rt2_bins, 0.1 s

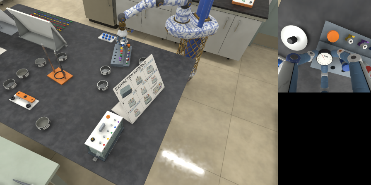R 684 94 864, 1 0 -100, 51 86 0, 36, tips 0 -26 146, 22 13 146, -23 13 146. Base. Camera 996 1503 1924, -21 -59 -78, -96 29 4

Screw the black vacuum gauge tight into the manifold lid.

0 128 128 138 128 128 128 217 128 128 128 128 128 128 128 128 128 128 128 128
